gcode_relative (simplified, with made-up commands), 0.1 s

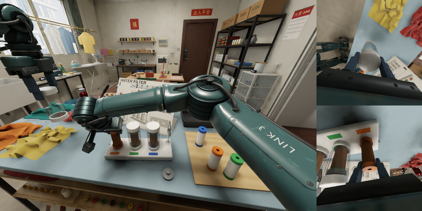R 496 150 116, 56 -3 -83, 5 100 0, 37. L 510 353 297, -1 1 -100, 100 -5 -1, 55. Base. Head -5 28. Camera 120 -8 432, 88 -8 -46, -9 -100 0

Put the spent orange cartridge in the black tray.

T1 G91 G1 X0.1 Y0.0 Z9.9 A0.0 B0.0 C0.0 S27.2
T2 G91 G1 X0.0 Y0.0 Z0.0 A0.0 B0.0 C0.0 S44.8
